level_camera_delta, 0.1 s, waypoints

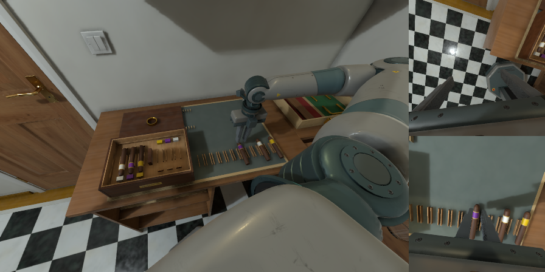R 170 534 422, 0 100 0, 98 0 21, 22. L -558 328 43, 0 100 0, 80 0 60, 128. Base. Head -37 50. Camera 1430, 0 77 64, 100 0 0

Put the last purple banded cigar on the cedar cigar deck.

R499538499 L500500500500500500500 B500500500 E501500
